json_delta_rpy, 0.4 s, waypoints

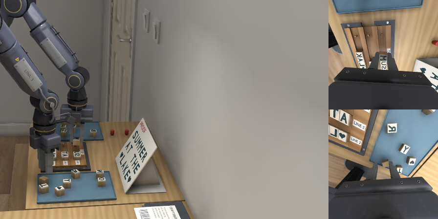R 404 -83 57, 1 0 -100, 64 -77 0, 33. L 478 126 65, 0 0 -100, 100 2 0, 23. Base. Camera 644 -1494 796, 8 93 -35, 100 -6 8

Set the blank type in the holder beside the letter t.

{"right": {"position": {"x": -4.3, "y": -15.8, "z": -8.6}, "rotation": {"roll": 0.1, "pitch": 0.1, "yaw": 12.2}}, "left": {"position": {"x": 1.7, "y": -19.5, "z": -7.3}, "rotation": {"roll": 0.0, "pitch": -0.6, "yaw": 8.5}, "grip": 0.00}, "base": {"forward": 0.1, "left": 0.0, "turn_left": 0.0}}
